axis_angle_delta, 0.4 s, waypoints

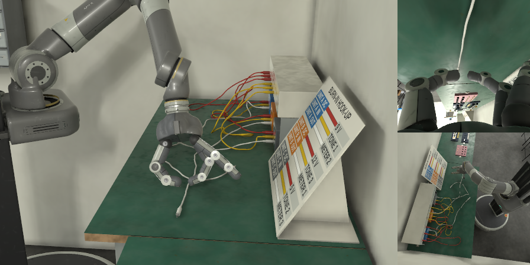R 314 -480 48, -9 -41 -91, 88 -46 12, 15, tips 0 -20 157, 30 125 157, 0 18 160, -30 125 157. Base. Camera -120 -1391 560, 43 83 -35, 89 -46 0

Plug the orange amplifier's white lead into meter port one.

position: -3.0 -3.3 -1.3; rotation: 0.15 0.35 -0.92 7.9; gripper: 1.5; thumb: 0.0 0.0 0.0; index: 0.0 0.0 -0.1; middle: 0.0 0.0 0.0
base: 0.0 0.0 0.0
